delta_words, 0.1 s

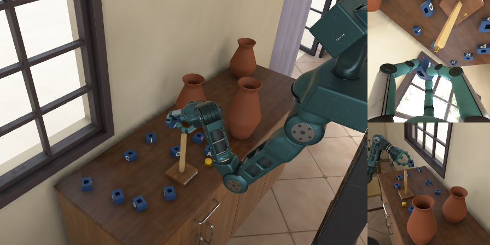R 16 820 1044, -56 74 38, -47 9 -88, 31, tips 0 -33 152, 3 2 143, -30 17 153. Base. Camera 1094, 3 61 79, 100 -5 0

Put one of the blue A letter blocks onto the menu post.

R right 25 up 3 near 9 tipaway 4 ccw 8 tipright 8 close 15t500521492i500500500m526484489
